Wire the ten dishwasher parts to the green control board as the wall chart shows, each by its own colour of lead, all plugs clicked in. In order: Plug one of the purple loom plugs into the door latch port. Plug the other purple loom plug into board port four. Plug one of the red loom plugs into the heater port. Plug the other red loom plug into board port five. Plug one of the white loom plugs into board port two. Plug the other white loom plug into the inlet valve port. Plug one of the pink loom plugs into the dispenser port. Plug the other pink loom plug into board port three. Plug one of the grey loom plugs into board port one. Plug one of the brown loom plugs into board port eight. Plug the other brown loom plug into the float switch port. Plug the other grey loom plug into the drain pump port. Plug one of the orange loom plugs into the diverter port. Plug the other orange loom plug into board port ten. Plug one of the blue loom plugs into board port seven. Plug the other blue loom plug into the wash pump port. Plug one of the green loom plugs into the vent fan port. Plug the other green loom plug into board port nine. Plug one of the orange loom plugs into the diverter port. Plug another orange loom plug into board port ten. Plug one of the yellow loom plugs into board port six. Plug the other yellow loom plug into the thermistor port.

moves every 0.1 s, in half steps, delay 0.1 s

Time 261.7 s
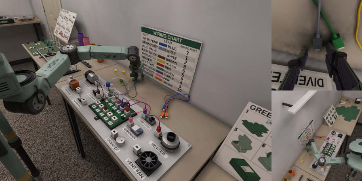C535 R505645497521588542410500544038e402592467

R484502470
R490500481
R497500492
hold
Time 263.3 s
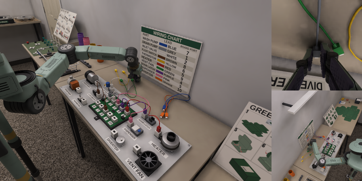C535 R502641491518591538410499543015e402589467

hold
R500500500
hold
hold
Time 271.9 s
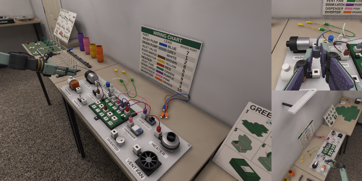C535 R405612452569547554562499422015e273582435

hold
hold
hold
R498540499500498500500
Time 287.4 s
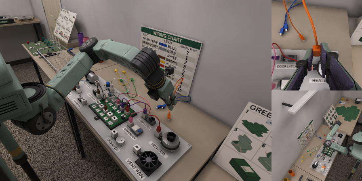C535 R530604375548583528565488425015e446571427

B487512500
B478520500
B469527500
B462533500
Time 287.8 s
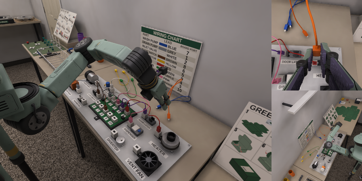C535 R519605375547583528565488425015e435571427

B458537500
B456539501
B455540501
B456539500
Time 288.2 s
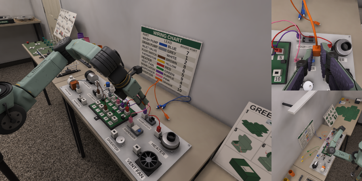C535 R498604375548583528565488425015e417571428

B458537500
B462533500
B469527500
B478520500
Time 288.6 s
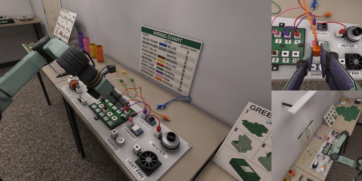C535 R475604375548583528565488425015e394571428

B488511500
hold
hold
hold
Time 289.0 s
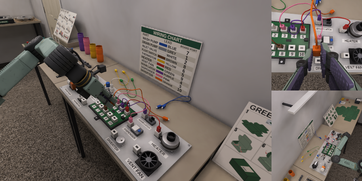C535 R470604375548583528565488425015e386571428

hold
hold
hold
hold
R499522480514502491500
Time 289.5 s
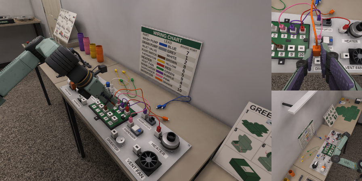C535 R470604375548583528565488425015e386571428

R496546462524506481500
R495566461531506477500e536514484
R494572476530506478500e542534489
R496586483530504481500
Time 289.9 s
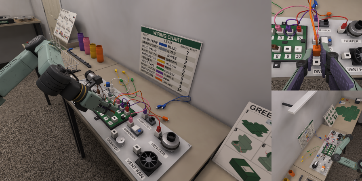C535 R469614369558571540562493422015e392573425

R498586485524504484500
R498558487515502492500
R498522496
R500502500500500500500
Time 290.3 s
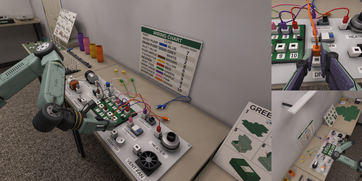C535 R469628367565559548560499420015e398575421

R500500500
hold
hold
hold
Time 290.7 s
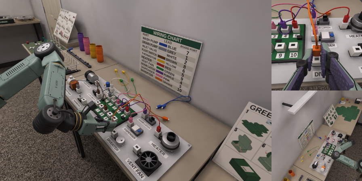C535 R469628367565559548560499420015e398575421

hold
R503500500
hold
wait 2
R498514499
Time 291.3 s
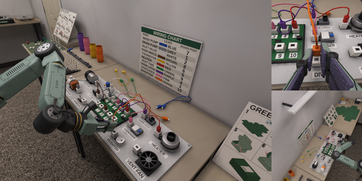C535 R469628367565559548560499420015e398575421

R498526499
R500526500500498500500
R500518500
R500512500
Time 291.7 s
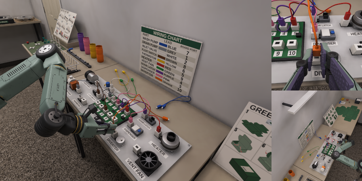C535 R469632367565559548560499420015e400577420

R500512500
R500512500
R500516500499500502500
R502520501496500505500
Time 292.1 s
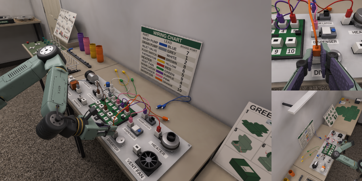C535 R469635367565559548561499420015e400578420

R502524501495502506500
R502524501496502507500
hold
hold
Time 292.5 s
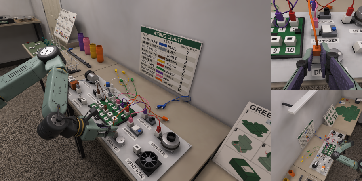C535 R469637367564560548560499420015e400580421

hold
R500504500496500505510
R500498500496500505511
hold
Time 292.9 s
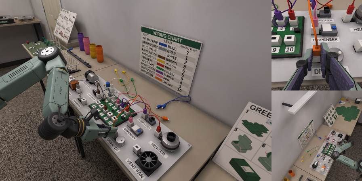C535 R469637367564561547560499420015e400580421

hold
hold
R497494497
R473472479
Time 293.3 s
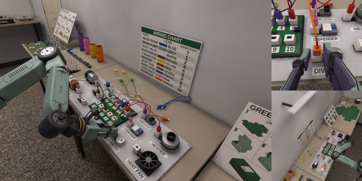C535 R469637367563562547560499420026e400580421

R451446462499500502504
R460426470497506513500
R484416491493512526500
R502412504489514533500
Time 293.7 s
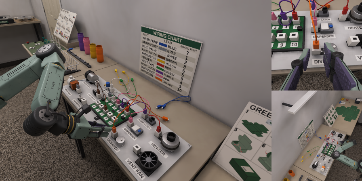C535 R462625362560567544558501419030e397574421

R507416504487516533500
R522420509485518535500
R539434516485518532500
R561456524485520532500
